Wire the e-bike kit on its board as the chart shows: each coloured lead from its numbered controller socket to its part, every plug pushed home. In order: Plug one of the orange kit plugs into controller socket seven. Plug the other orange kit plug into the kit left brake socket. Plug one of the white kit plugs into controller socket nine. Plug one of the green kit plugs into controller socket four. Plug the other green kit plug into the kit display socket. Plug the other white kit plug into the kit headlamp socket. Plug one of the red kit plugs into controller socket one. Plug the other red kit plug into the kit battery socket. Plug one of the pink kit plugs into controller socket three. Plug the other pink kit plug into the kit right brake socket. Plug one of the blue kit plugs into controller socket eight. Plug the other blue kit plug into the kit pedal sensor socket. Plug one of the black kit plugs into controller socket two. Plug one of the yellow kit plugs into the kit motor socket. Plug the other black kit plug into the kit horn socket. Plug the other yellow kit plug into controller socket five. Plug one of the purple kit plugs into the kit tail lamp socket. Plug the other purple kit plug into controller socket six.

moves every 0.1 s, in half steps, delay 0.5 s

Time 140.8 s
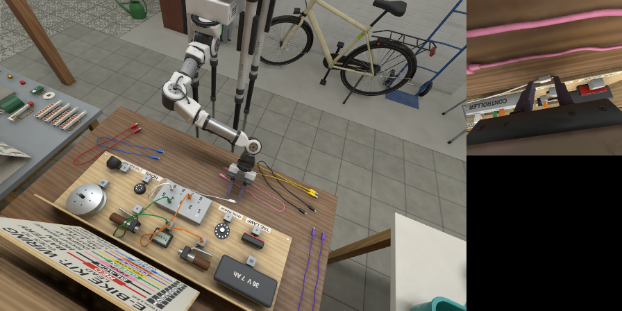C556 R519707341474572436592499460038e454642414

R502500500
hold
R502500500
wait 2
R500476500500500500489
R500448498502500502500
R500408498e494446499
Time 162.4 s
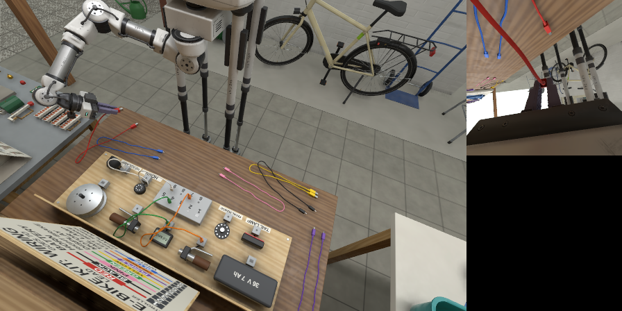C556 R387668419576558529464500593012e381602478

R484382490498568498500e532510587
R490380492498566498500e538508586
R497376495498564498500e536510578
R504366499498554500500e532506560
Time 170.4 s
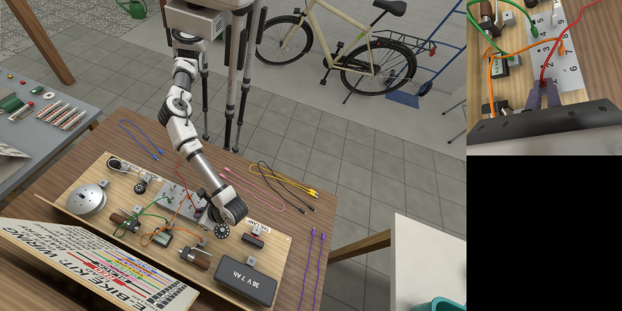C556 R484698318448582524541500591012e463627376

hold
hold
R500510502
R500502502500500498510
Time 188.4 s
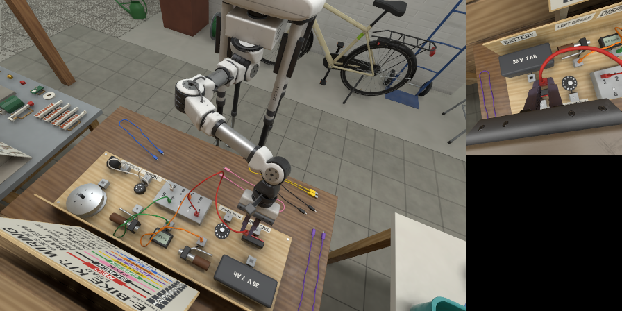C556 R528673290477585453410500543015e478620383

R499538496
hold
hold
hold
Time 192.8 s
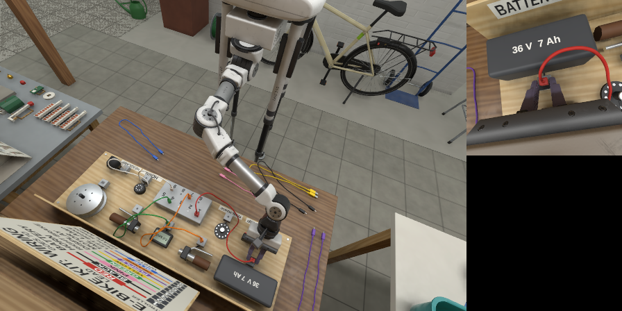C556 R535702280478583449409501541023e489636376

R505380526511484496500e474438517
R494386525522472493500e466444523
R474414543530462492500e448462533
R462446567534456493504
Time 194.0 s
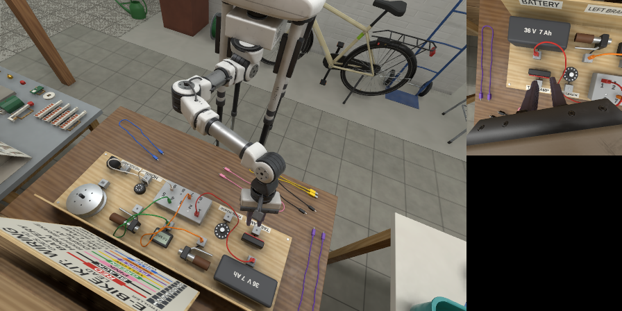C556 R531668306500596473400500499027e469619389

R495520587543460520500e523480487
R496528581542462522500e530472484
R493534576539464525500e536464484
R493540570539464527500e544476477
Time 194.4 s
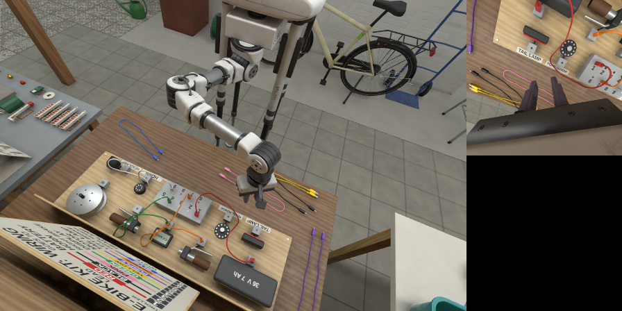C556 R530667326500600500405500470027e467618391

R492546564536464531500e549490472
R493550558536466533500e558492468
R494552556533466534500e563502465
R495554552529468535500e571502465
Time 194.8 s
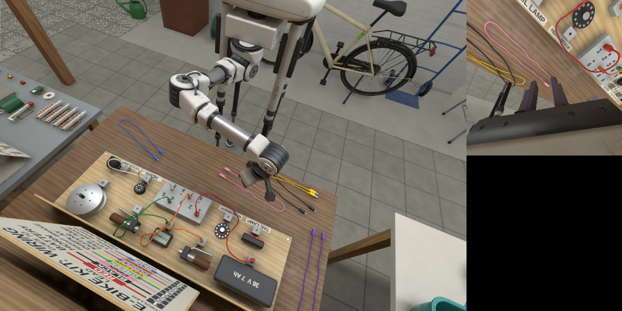C556 R529672343483595526416500445027e472613388

R497558549525468534500e575508466
R497556542522472531500
R497554532514482521500
R498550520506492511500
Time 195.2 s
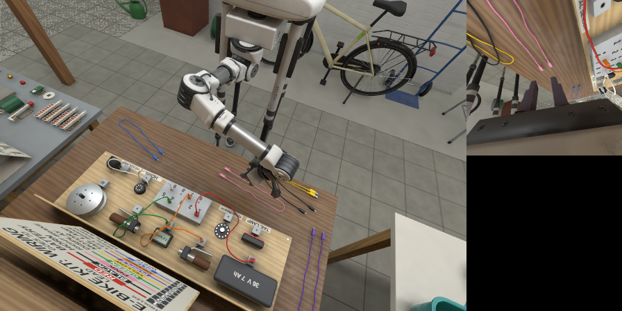C556 R528681356456580540433500426027e483611382

R498530510
R501512504
hold
hold
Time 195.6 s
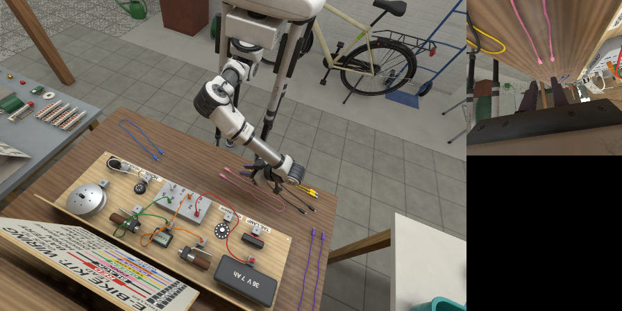C556 R527692365431560540450500414027e495616376

hold
R486504509
R467510519500502498500
R446518531500504498500
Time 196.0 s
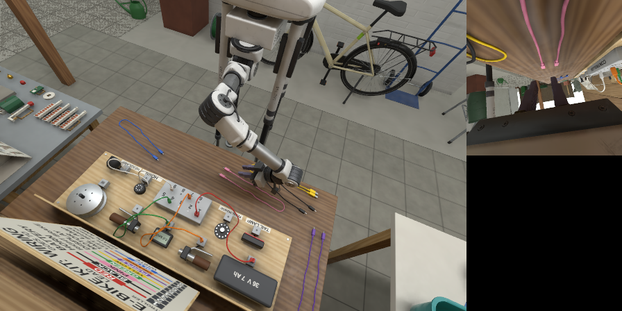C556 R527698367428557540451499413027e496618375

R434528537500504498500
R441542534500504500500
R460552524
R481546512500502500500
R493534505
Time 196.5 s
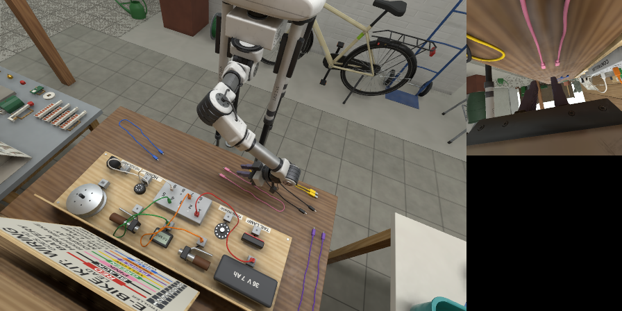C556 R523699369429558540451500413027e491618377

R498522500e507508495
R500516500
R500508498
hold
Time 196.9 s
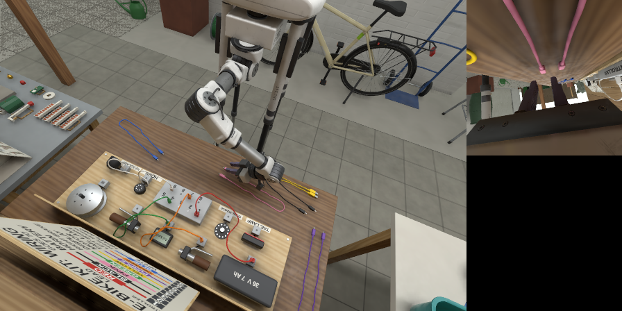C556 R512708375430558542449500414027e484622379

R500504500500500498473
hold
hold
hold
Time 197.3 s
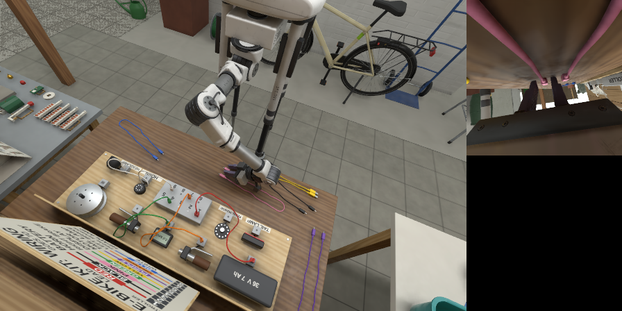C556 R512712376430558542448500414027e485623378

R501504504500500500500
hold
hold
hold
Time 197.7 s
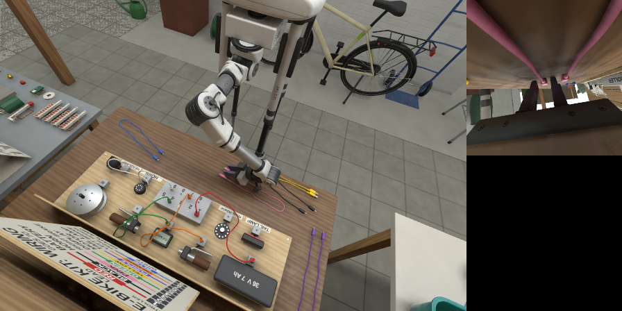C556 R512712375430558542448500414012e485623378

R498478500
R495448495499504496500
R485416484491514486500
R478402479483524476500
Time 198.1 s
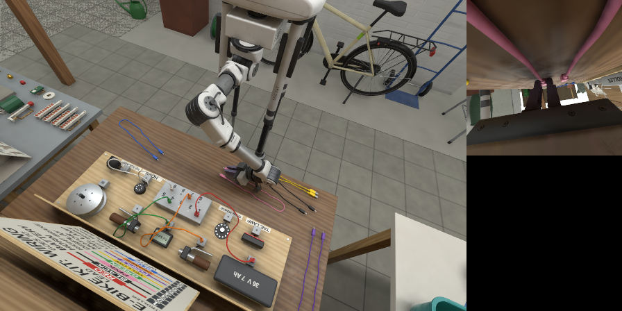C556 R512712375430558542448500414011e485623378

R471398475474532468500
R469402473471534465500
R469406473467536466500e406460602
R472408471464536467500e404496602
R470410471464536469500e413510597
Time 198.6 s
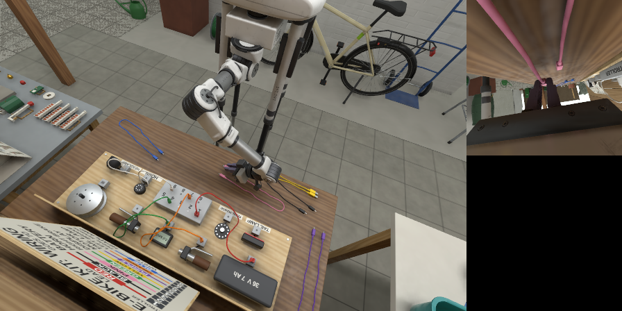C556 R510700373436564543444500417011e477612385

R465410466461536471500e432498595
R460420458461536475500e448496587
R454430449458536478500e451522575
R444448438457536480500e455536564
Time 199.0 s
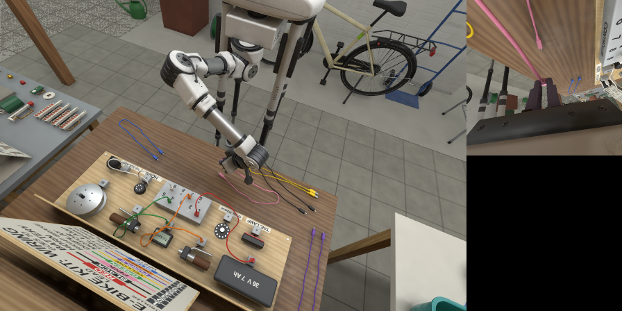C556 R504680368464585539426499433011e458602405

R436464430455536482500e462534561
R432482428454536486500e469528557
R431494425451536489500
R429506423450536493500
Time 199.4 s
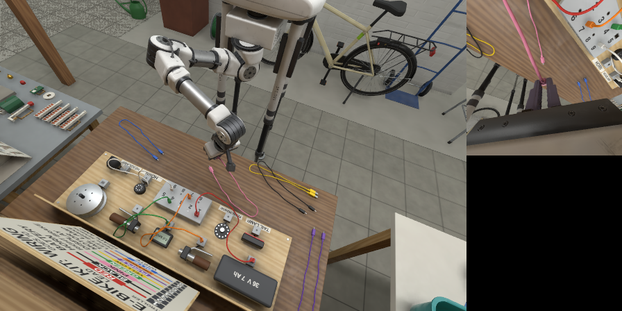C556 R497663360490598520411500454011e447603423

R431514423450536495500
R436532426451536499500e484530535
R443556434452534502500e485536531
R458588450460528503500
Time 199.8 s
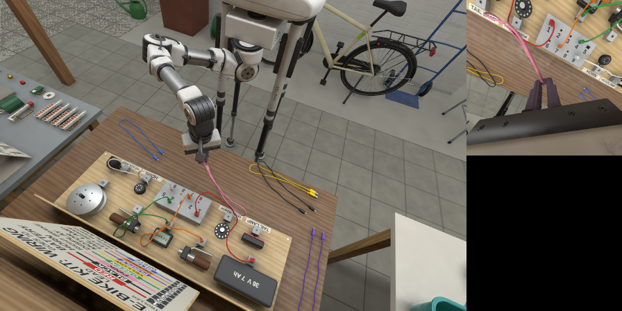C556 R484656347503599489402500478011e440610434

R473612465473518502500
R490622481485508501500
R499616494
R504596501
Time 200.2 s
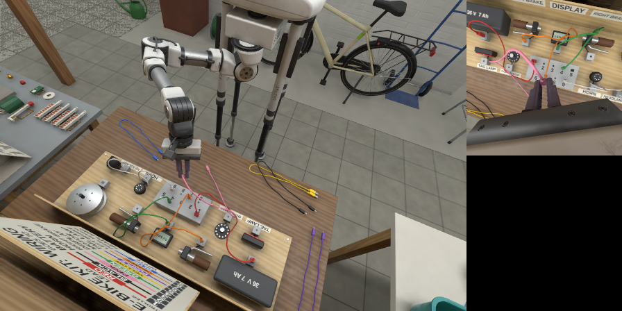C556 R470660332498590457400500504011e436616441

R504570501
R504538501
hold
hold
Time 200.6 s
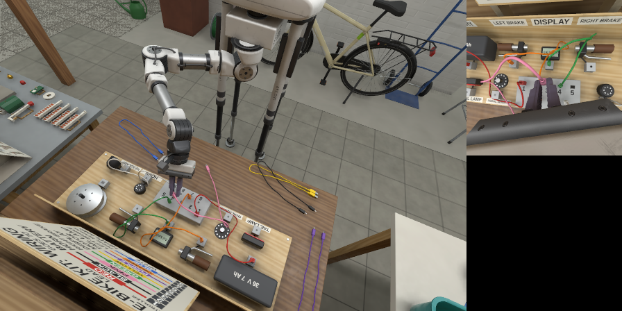C556 R465681325491582443401500515011e435629442

hold
hold
hold
R498506500500502500500
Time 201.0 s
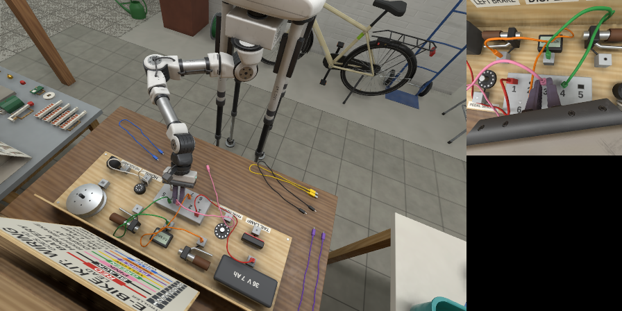C556 R465693325491582443401500515011e435634442

R498512502498504498500
R500514502
R500512500
R500512500
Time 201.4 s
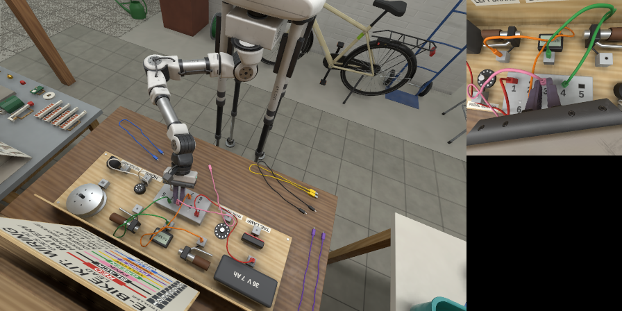C556 R466693325491582443401500515011e435634442

R500514500
R500514500
R502516500
hold
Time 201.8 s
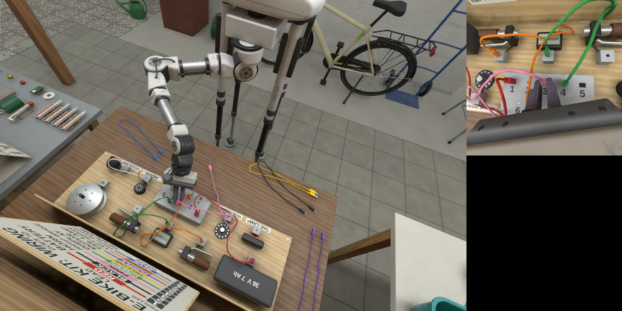C556 R465695325491582443401501517011e435636442

hold
hold
R500514500
R500518500
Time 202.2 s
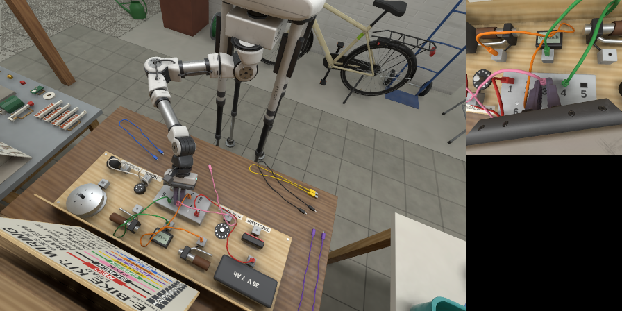C556 R465697325491581442401501517011e435637442

R500524500
R502528500
R502528500
hold
hold
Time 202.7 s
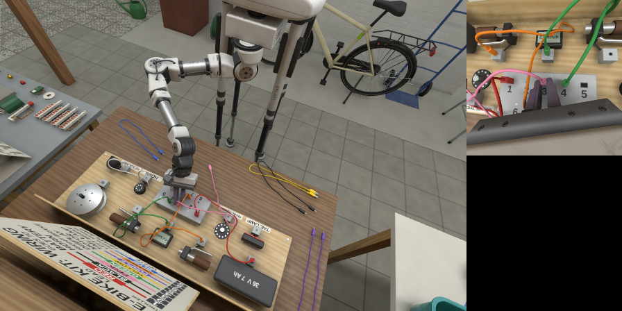C556 R465697325491581442401501517011e435637442

R502512500
R502506502504500499510e500502498
R502504502504500499508e500502498
hold
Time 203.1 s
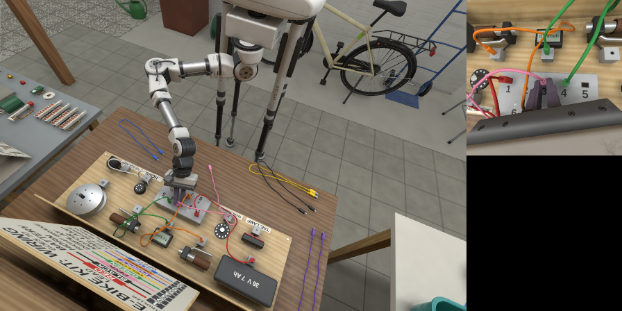C556 R465699325491580441401501517011e435638442

hold
hold
hold
R500496502
R503476513500500502500
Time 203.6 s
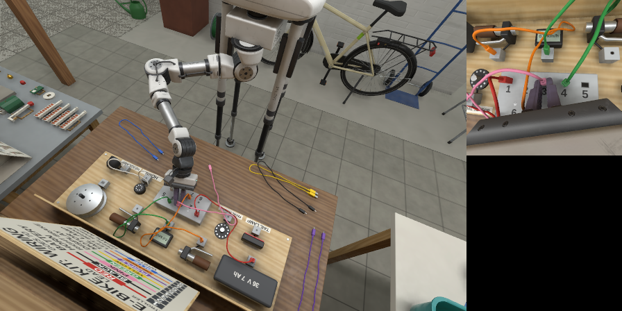C556 R465699325491581442401501517011e435639442

R504452528497500503500
R506416536500500502500
R506392536508498500500e499426522
R508394530530492496500e508412492
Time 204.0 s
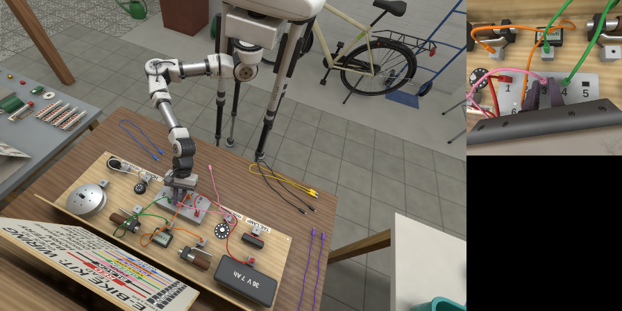C556 R465699326491582443401501517019e435638442

R512412529548486494500e516414463
R527432537557482492500e522426448
R538450551559480495508e525440444
R543468563560480497500
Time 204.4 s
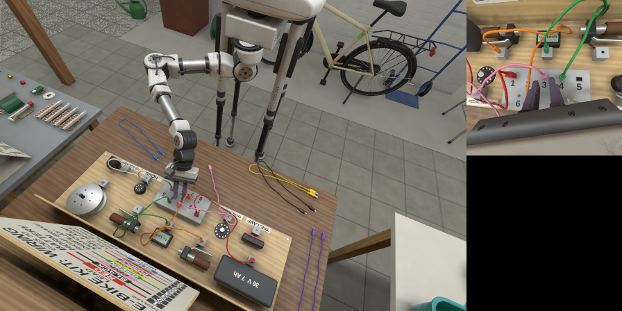C556 R466687331490581442401500517019e434629448

R544480567560482499500
R544490567559482501500
R545494565561482503500
R547494564560482505500
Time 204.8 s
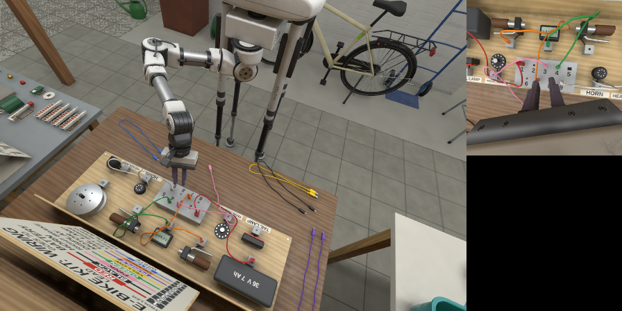C556 R470671339498595470400500507019e437614439

R552496563560482507500
R555496557559482509500
R558498544559482511500
R557514513559482513500e579496393
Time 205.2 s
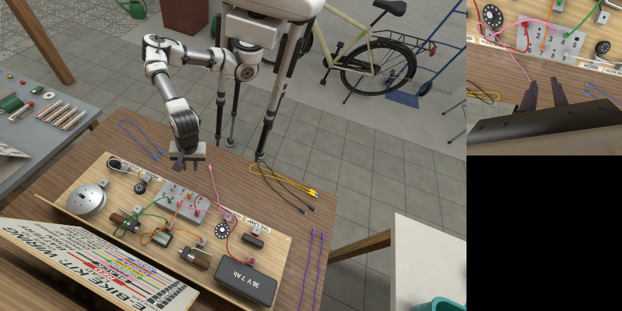C556 R479667352499600509400500494027e443608428

R549534484556482515500e613476380
R530564474550484515500e619486387
R515588481540486513500e603518406
R504606493525490508500e562552434
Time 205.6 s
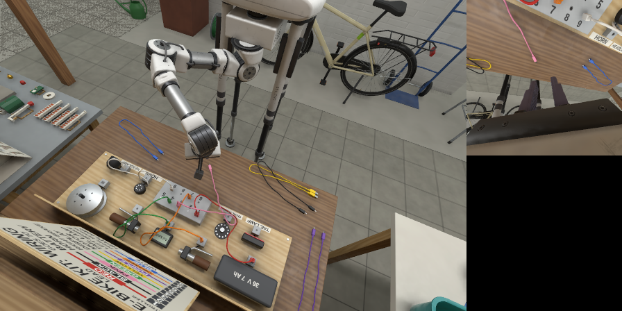C556 R489666364490588547402500481027e451607413

R501608496e527562461
R500592500e507556479
R500568500e503544486
R502538500e501522494
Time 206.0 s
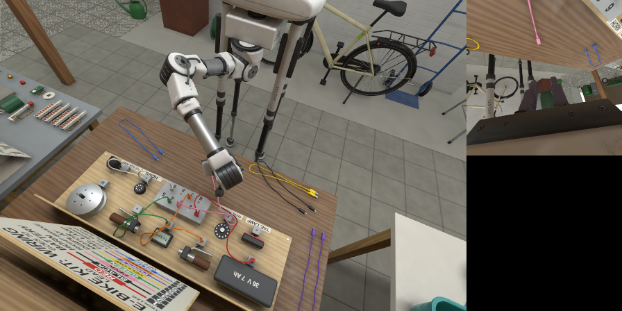C556 R497675362476563573405500469027e472606391

hold
hold
hold
hold
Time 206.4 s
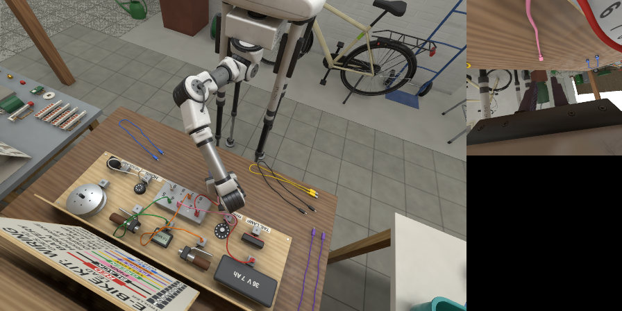C556 R498695361472557577406500466027e476617385

hold
R494504517500502500500
R488510536500504500500
R479518559500506498500
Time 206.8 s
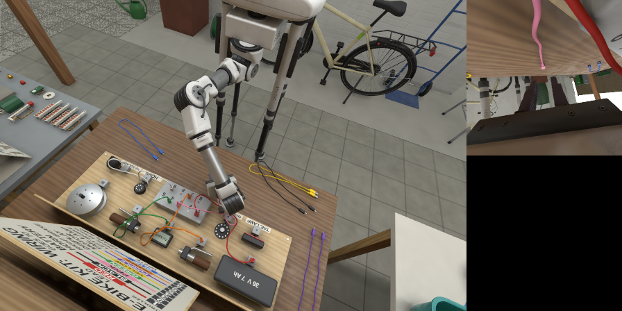C556 R498698361472557577406500466027e476618384

R477526569500508498500
R478542563500508500500
R486552544500506500500e476518515
R493548523e494520501
R496534507e501516496
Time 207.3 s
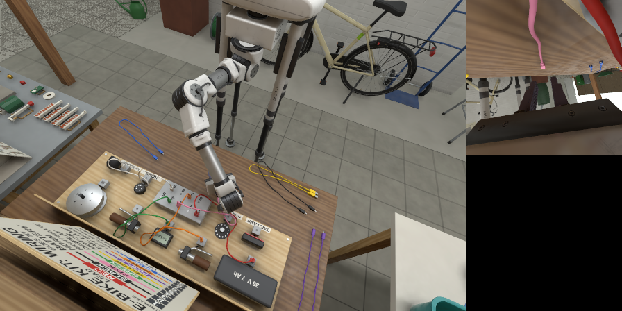C556 R496699366473557577405500467027e471617388

R500522500e503514495
R500516500e500510498
Re498506502
hold
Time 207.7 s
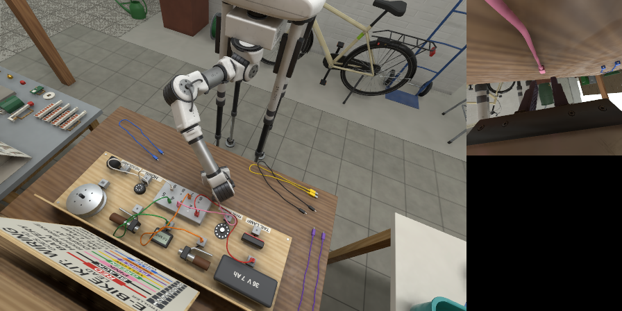C556 R493708377477557579404500472027e466620391

hold
R500504500498500500473
hold
hold
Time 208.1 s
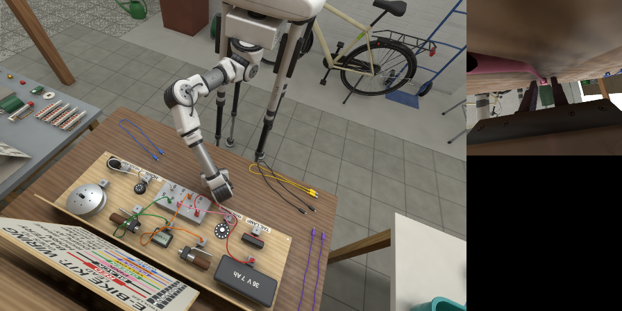C556 R493712377477557579404500472026e466622391

hold
R500504500500500500500
hold
hold
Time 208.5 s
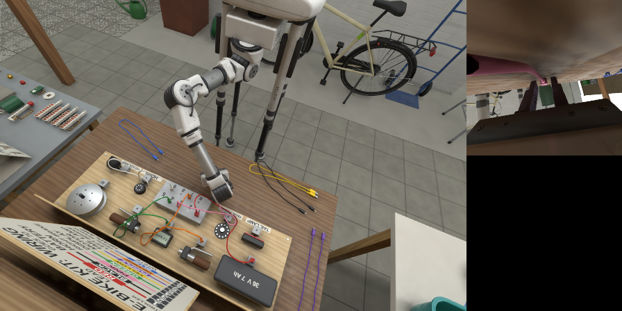C556 R493712377477558578404500472026e466622391

hold
R502478500
R502446500
R500404500
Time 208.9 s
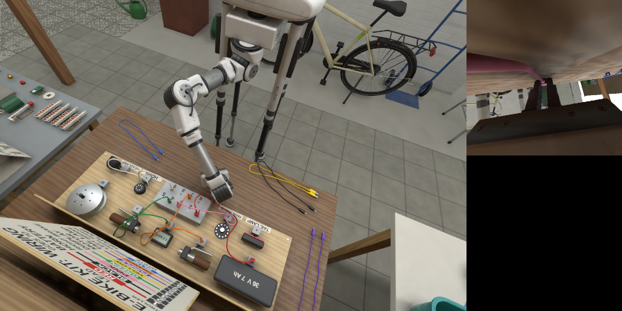C556 R492712377477558579404500472011e466622391

R502380498
R500368498e486434534
R497370495498502500500
R479380483484506497500e473438557
R462396469467510491500e459448575
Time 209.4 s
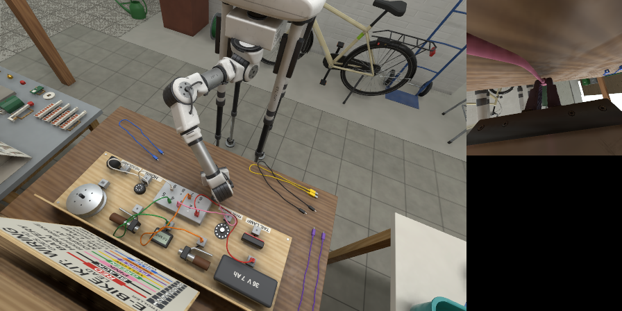C556 R493705377477558578404500472011e465615393

R437426453456514488500e442478585
R421456441447516488500e439502583
R410484433445516490500
R407498428443516491500
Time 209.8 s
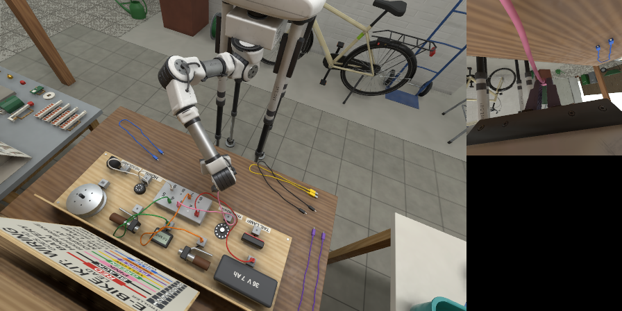C556 R492679376478560577404500472011e462601402

R407504428442514493500e453534563
R408506426442514495500e454544561
R406508426442516495500e460540559
R406508424441516497500
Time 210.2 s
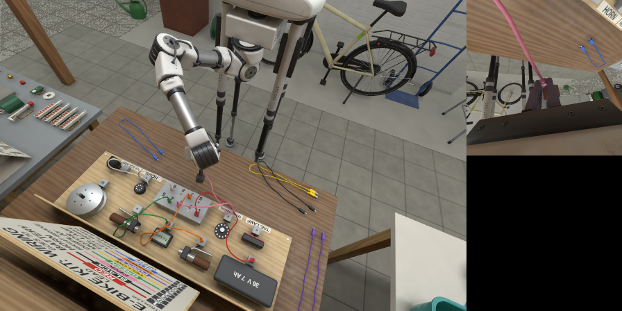C556 R479666366490583555402500482011e451599418

R408508424441516499500
R409508422440514501500
R409514422440514503500
R412526425441516505500
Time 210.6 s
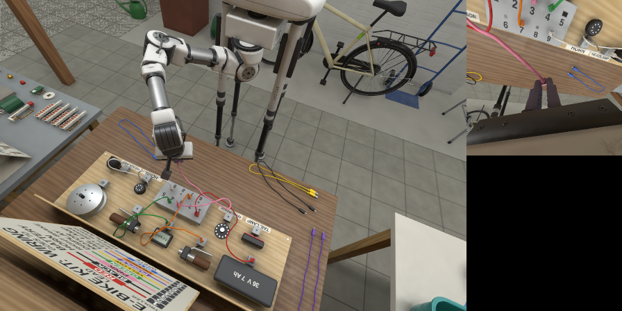C556 R461666352498598520400500493011e442606430

R423552432443516506500
R437578443447514507500e484566537
R461600463462508504500e489566524
R482604480481504502500
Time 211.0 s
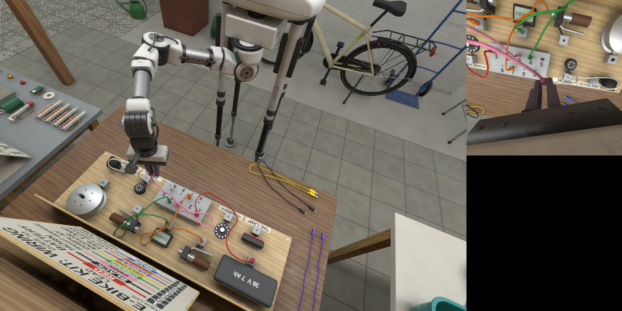C556 R442667337500598481400500504011e437614440

R495592493
R501570496
R502538500
R502516500
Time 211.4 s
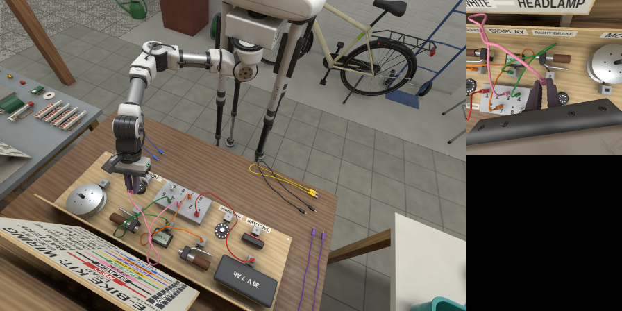C556 R427678324492585447401500515011e434626446

hold
hold
R502508500498500500500
R502514500497500497500
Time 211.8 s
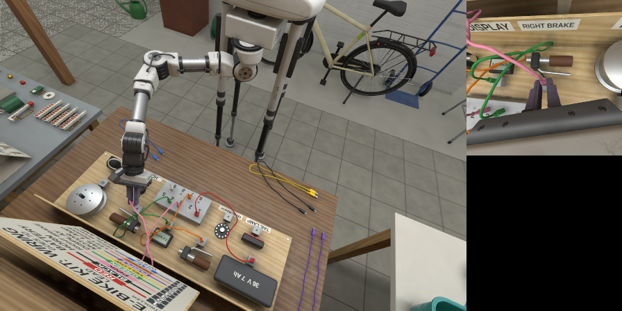C556 R426695322491582444401500516011e434634446

R500516502
R500512500
R500512500
R500514500
